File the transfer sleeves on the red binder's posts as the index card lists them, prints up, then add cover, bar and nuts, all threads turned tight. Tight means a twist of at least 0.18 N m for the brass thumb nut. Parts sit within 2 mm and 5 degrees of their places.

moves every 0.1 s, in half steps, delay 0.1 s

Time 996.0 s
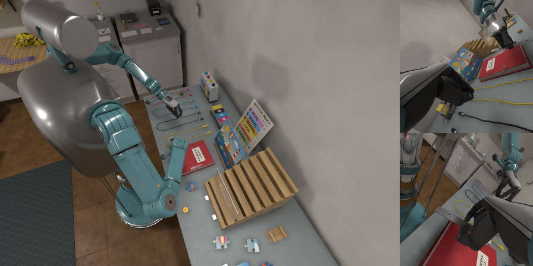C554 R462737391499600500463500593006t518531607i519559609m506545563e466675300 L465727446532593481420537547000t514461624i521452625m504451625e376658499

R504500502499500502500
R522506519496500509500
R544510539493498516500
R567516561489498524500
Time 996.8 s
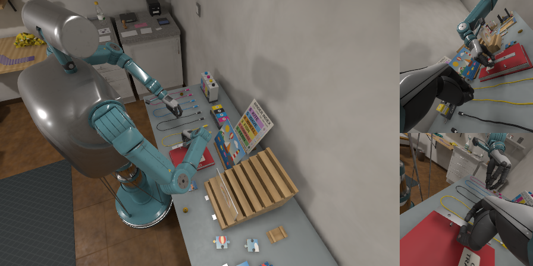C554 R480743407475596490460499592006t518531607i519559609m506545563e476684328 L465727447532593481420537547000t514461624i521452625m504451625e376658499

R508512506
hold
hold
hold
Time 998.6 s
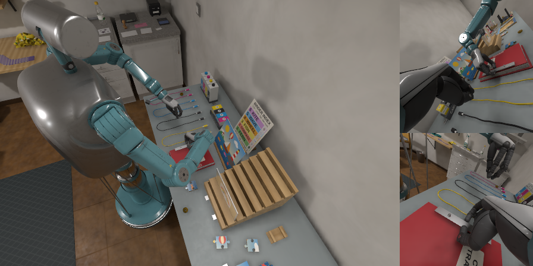C554 R481751408474596488461501592006t518531608i519559609m506545563e475686332 L465727446532593481420537547000t514461624i521452625m504451625e376657499

Rt500497501i500503500
R500500500t500496500i500504500
R500484500501500498500t499492500i499510499m500499504
R498468499502500495500t498493499i498510499m500499506
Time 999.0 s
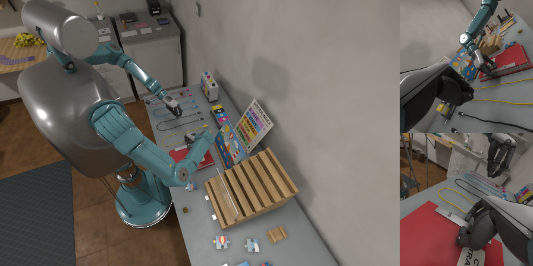C554 R481751408474596488461501592012t518527608i519563609m506545563e475686331 L465727446532593481420537547000t514461624i521452625m504451625e376658499

R499466497507500485500t499496499m500500507
R496472498510500478500i499502500m500500506
R495476498512500474500m500500506
R496478498513502475500
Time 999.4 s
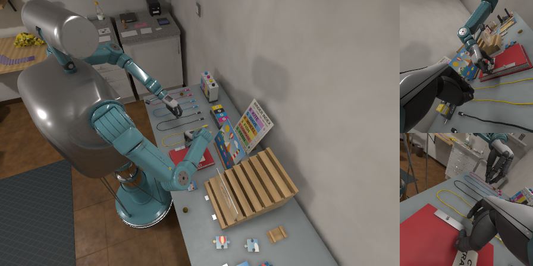C554 R481745407486599493461501592021t517522607i517572608m506544571e475684324 L465727446532593480420537547000t514461624i521452625m504451625e376657499

R498480499512502479500
R498486499507500484500
R498492499504500491500
hold
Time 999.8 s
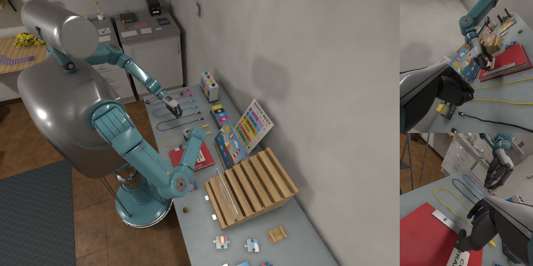C554 R481741407500600500462500592021t517522607i517571608m506544574e474682319 L465727446532593481420537547000t514461624i521452625m504451625e376657499

hold
hold
Rt500500501i500501502m500500501
Rt500495508i500508510m499501512
Rt501484516i501521516m499510532
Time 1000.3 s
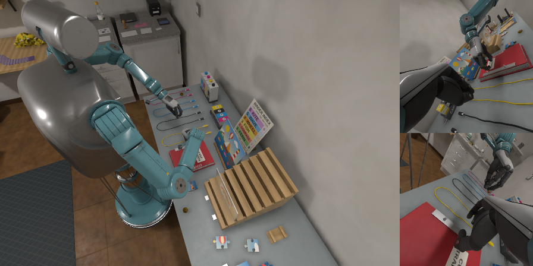C554 R481741407500600500462500592023t517521609i516574612m506543577e474682319 L465727446532593481420537547000t514461624i521452625m504451625e376658499

Rt501473515i505529513m499538546
Rt498472508i507523506m501559537
Rt499483502i504509501m501552518
Rt498493499i503504499m501528502
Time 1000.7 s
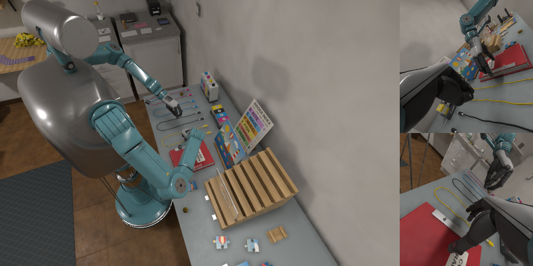C554 R481741407500600500462500592095t517490624i522604625m506597626e474682319 L465727446532593481420537547000t514461624i521452625m504451625e376658499

Rt499497499m501510499
hold
R508500488500502500500t499507501i501493501m500494500
R524498467500506500500t499514501i500488501m500488500
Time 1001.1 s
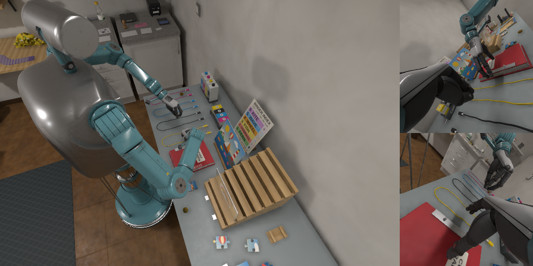C554 R481741407500600500462500593096t515490623i524604625m507605625e474682318 L465727446532593481420537547000t514461624i521452625m504451625e376658499

R535496441500512500500t500515501i500488501m500488500
R541496415500516500500t500512500i500489500m500488500
R535496399500520500500t500512500i500489500m500488500e488446415
R524498393500524500500t500512500i500490500m500488500
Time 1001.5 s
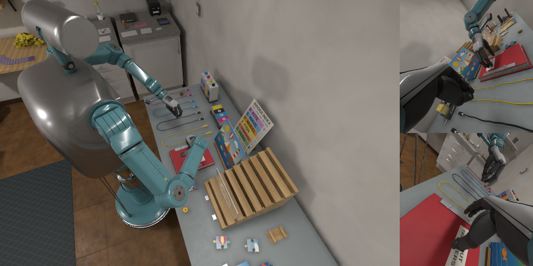C554 R489740391500600500473500596066t515507624i524588626m506588625e473673304 L465727446532593480420537547000t514461624i521452625m504451625e376657499

R515500390500524500500t500506500i500490500m500489500
R508502390498524499500t500504500i500496500m500495500 Li500498500
R503504392498524499500t500503500i500496500m500496500
R497504395500524500500i500499500m500499500e481418445
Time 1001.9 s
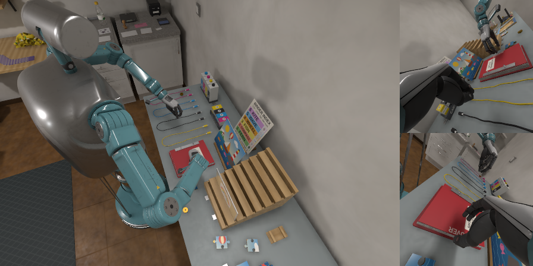C554 R491740368500600500491500600049t515515624i524579626m506579625e470656288 L465727446532593480420537547000t514461624i521452625m504451625e376657499

R491506399500524500500i500498500m500499500e449450448
R486506395499526502500t500502500i500498500m500498500e408484447
R483506387497526501500t500501500i500499500m500499500e370512452
R482506384498526499500t500499500e353524466
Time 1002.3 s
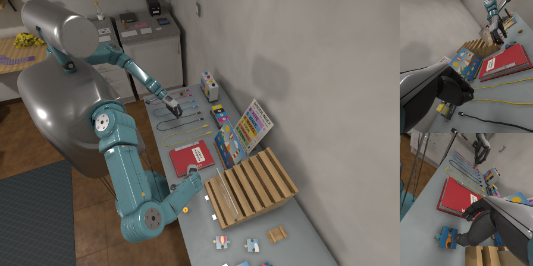C554 R488741346500600501509499600045t515517625i524577626m506577625e452651278 L465727446532593480420537547000t514461624i521452625m504451625e376657499

R481506386498526499500t500499500e351530485
R478506389498526499500e360534505
R477512400498524499500e382538519
R479522420499520502500e412542528
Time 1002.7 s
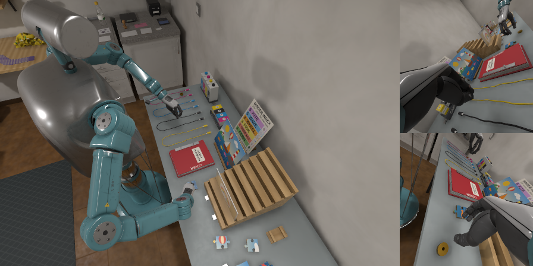C554 R484742323501600500527499596046t515516625i524577626m506577625e423658278 L465727446532593480420537547000t514461624i521452625m504451625e376658499

R486526448499514502500e447542531 Li501497500
R495518476e471532524 Li501497500
R500508496e489520515 Li501497500
Re496506505
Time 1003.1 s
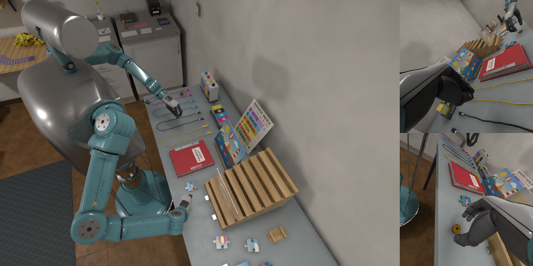C554 R482746316500600500533500594046t515516625i524577626m506577625e415665283 L465727446532593481420537547000t514461624i522452625m504451625e376657499

Li500497500
Li500497500
hold
R500502500t500502500i500498500m500498500
R502512501t500507500i500492500m500493500e498516510
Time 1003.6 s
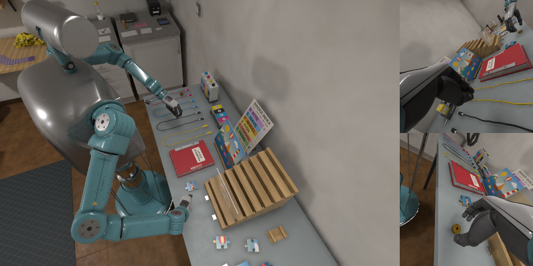C554 R482746316500600500533500594045t515516625i524577626m506576625e415665283 L465727446532593481420537547000t514461624i521452625m504451625e376657499

R503526503t500512500i500487500m500488500e498534523
R503532503t500512500i500487500m500488500e500534524
R501530503t500510500i500493500m500495500
R500522500t500504500i500496500m500496500
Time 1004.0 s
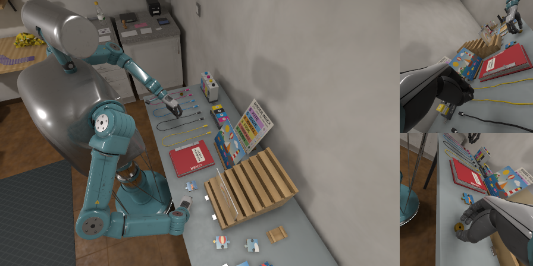C554 R482752317500600500533500594020t515529625i524563626m506564625e416671287 L465727446532593481420537547000t514461624i521452625m504451625e376657499

R500514500t500500499i500498499m500499499
Rt501505498i500495499m500497499
R502502501
Rt500505499m500497499
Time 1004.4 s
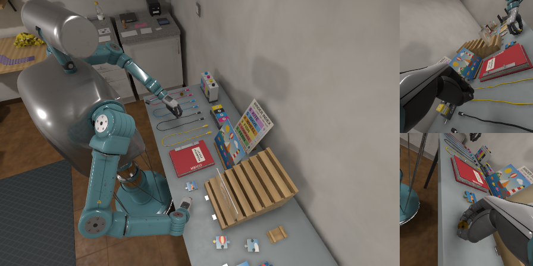C554 R482753317500600500533500594014t515531623i524560625m506562624e416671287 L465727446532593481420537547000t514461624i521452625m504451625e376657499

Rt500505499i499497499
Rt500505499i499496499m500497500
Rt501506499i499495499m500497500
Rt501505499
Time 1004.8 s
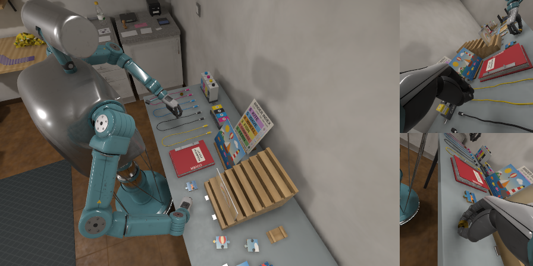C554 R483753317500600500533500594010t515534623i523558625m506559624e416671287 L465727446532593481420537547000t514461624i521452625m504451625e376657499

R500492500t501501500i500498500m500499500
R500476500t501500500m500501500
R500460509500498500500i500499499
R503452528500494500500t500502500i500498499m500499500
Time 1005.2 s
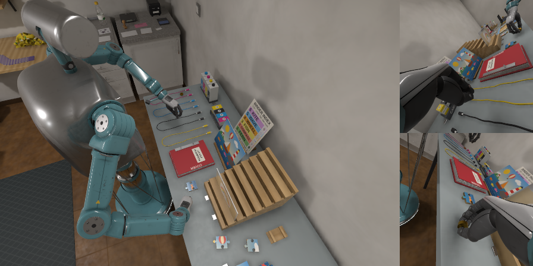C554 R483749318500600500532500595011t515533624i524558625m506559624e415669286 L465727446532593481420537547000t514461624i521452625m504451625e376657499

R505456553500488500500t500501500i500499500m500500501e503506503
R509474583500482500500e518526515
R512488604500478500500e536534516
R512494613500474500500
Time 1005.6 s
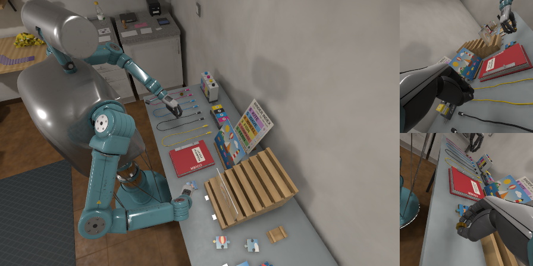C554 R484743333500600500521500598010t515533624i524558626m506559625e419672287 L465727446532593481420537547000t514461624i521452625m504451625e376658499

R511494612502474501500
R511492612502476501500
R508492613500476500500t500500501e576528526
R508492613500476500500
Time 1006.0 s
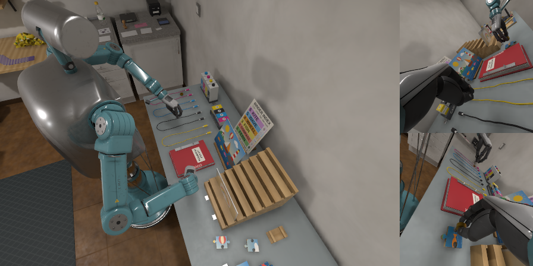C554 R487741357500600499503501600011t515533624i524558626m506559625e433679292 L465727446532593481420537547000t514461624i521452625m504451625e376658499

R509492612502476501500
R509490612502476501500
R508490613500478500500t500500499
R506490613501478498500e560536582
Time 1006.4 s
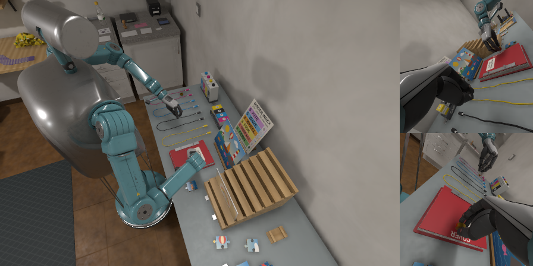C554 R489740381500600499486501599011t515532625i524557626m506559625e449686304 L465727446532593481420537547000t514461624i521452625m504451625e376658499

R506488613503478499500e554534590
R504486614502478501500t500501500i500499500m500499500e551526596
R503490605502480501500i500504500m500502500e546518593
R501504584502484501500t500499500i500505500m500503500
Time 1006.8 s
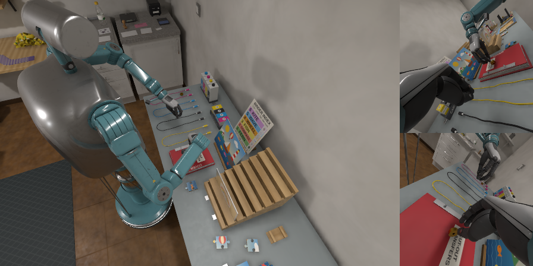C554 R490737404500600500470500596011t515533624i524557625m506559625e460692323 L465727446532593481420537547000t514461624i521452625m504451625e376657499

R500512557500490500500t500499500
R498510528
R499506506
Li500498500
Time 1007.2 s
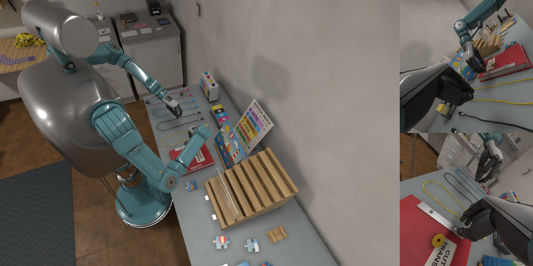C554 R490740411500600499466501594015t515532624i524562625m506562625e463693331 L465727446532593481420537547000t514461624i521452625m504451625e376657499

hold
hold
hold
R499500488t500495500i500505500m500505500 Li501498500
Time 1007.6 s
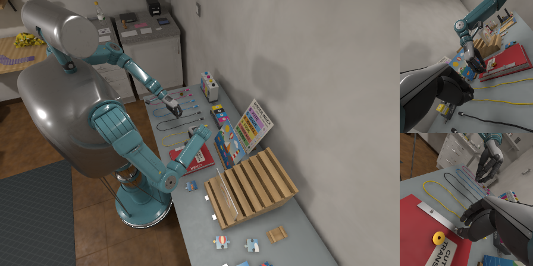C554 R490740411500600499466500594015t515532624i524562625m506562625e463693330 L465727446532593481420537547000t514461624i521452625m504451625e376657499

R495498478t500489500i500511500m500511500
R493498473t500485500i500515500m500514500
R493498471t500489500i500511500
R495498472
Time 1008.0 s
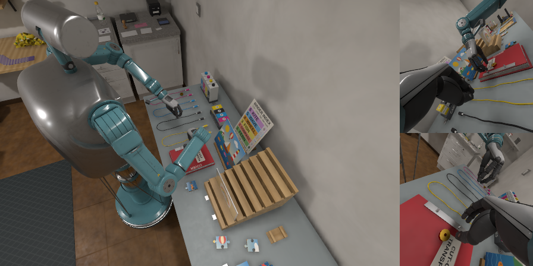C554 R488739406500600500466500594042t515519624i524576625m506575625e461692325 L465727446532593481420537547000t514461624i522452625m504451625e376657499

R493498471m500502500
R493500471
R494498473
R497500483
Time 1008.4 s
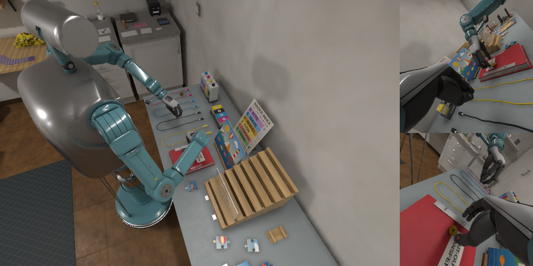C554 R487739400500600500466500594046t515516624i524577625m506577625e460691320 L465727446532593481420537547000t514461624i522452625m504451625e376657499

R500500491
hold
hold
hold
R498518499t500506500i500494500m500494500
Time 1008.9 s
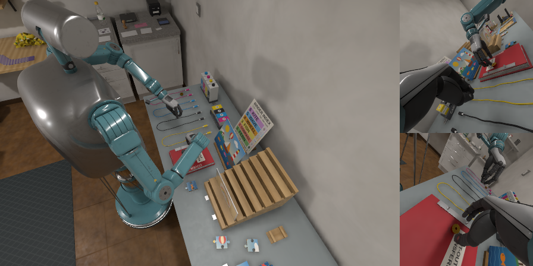C554 R487739399500600500466500594046t515516624i524577625m506577625e459691319 L465727446532593481420537547000t514461624i522452625m504451625e376657499

R498534499502500501500t500512500i500489500m500489500
R498536499t500512500i500488500m500488500
R500528500m500496500
R499520502t501503499i500497499m500498499
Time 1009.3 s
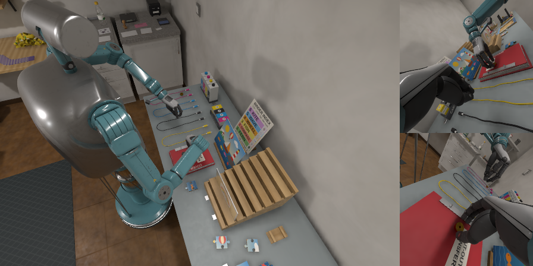C554 R487745399500600500466500594024t515527624i524566626m506566626e458691319 L465727446532593481420537547000t514461624i522452625m504451625e376657499

R499512502t501505499i500497499m500496499
Rt501506498
Rt500503500m500497500
Rt500504499m500498499
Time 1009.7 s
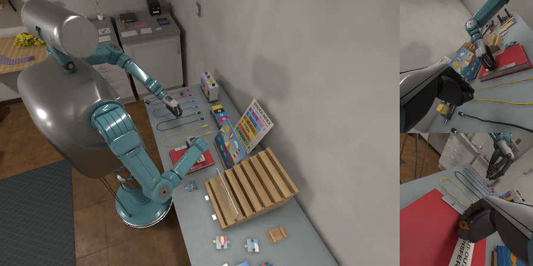C554 R487747399500600500466500594020t515530624i524564625m507564625e458692320 L465727446532593481420537547000t514461624i522452625m504451625e376657499

Rt500506499i499497500m500497499
Rt500507498i499497499
Rt501508498i499495499m500496499
Rt501509498m500495499
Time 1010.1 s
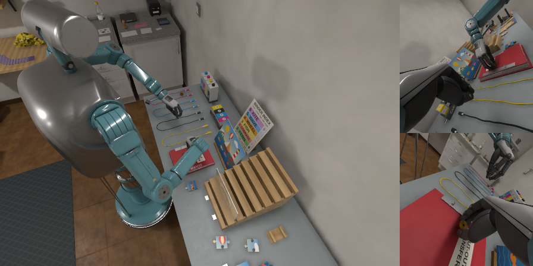C554 R487747399500600500466500594019t515530624i524564625m507564625e458692320 L465727446532593481420537547000t514461624i522452625m504451625e376657499

R500494500
R500482500m499495498
R501466503
R502454505t501509498
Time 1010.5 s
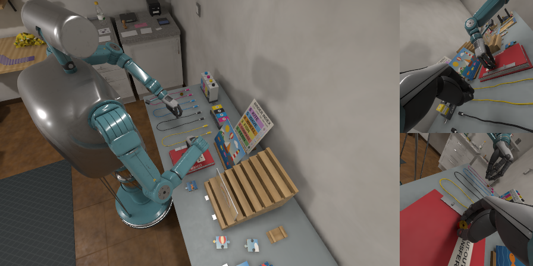C554 R487744399500600500466500594019t515530624i524564625m506563625e458691319 L465727446532593481420537547000t514461624i522452625m504451625e376657499

R505456522t501510497e512502517
R509468548
R510490560i499495498
R510510551m500495498
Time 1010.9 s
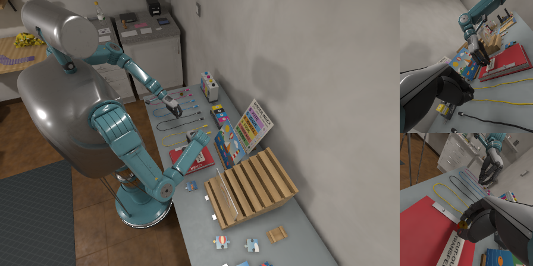C554 R488737406500600500466500594018t515530624i524564625m506563625e462692326 L465727446532593481420537547000t514461624i522452625m504451625e376658499

R506518531
R503512512t500511497
Ri499494499
Rm500494498
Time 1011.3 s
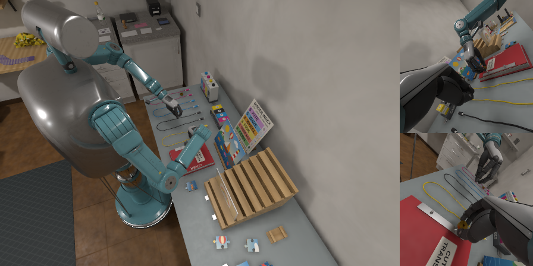C554 R489739411500600500466500594018t515530624i524564625m506563625e463693330 L465727446532593481420537547000t514461624i522452625m504451625e376658499

hold
R500500500
Li500498500
R500502500
R501512498
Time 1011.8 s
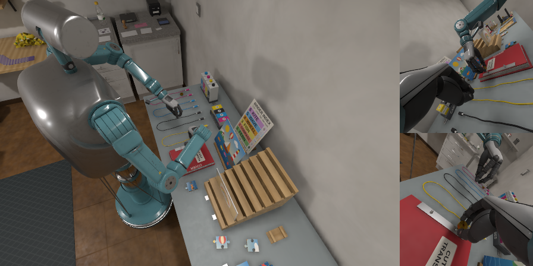C554 R489740411500600500466500594018t515530624i524563625m506563625e463693330 L465727446532593481420537547000t514461624i522452625m504451625e376658499

R499524497
R499528497
R499524497500508500500
R500514500500546500500
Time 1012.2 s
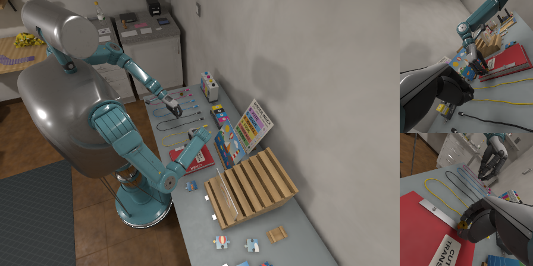C554 R489745411500600500468500595018t514530624i523563625m506563625e461694330 L465727446532593481420537547000t514461624i521452625m504451625e376658499

R500506500500588500500e409530487
R500502500500610500500
R501502498498616499500e379528520
R501504498498616499500e401516525
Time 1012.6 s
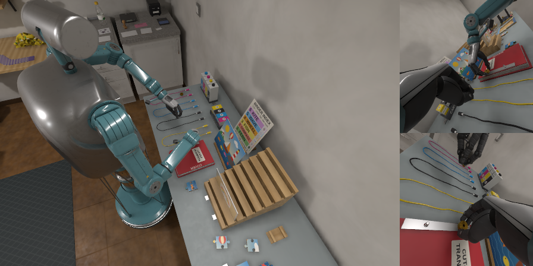C554 R489745411499600500537500593018t514530624i523563625m506563625e440700330 L465727446532593481420537547000t514461624i521452625m504451625e376658499

R501504498498616499500e426510532
R499502497498616499500e447508544 Li500497500
R501502498500610500500e470506552
R501502498501572498500e488504536
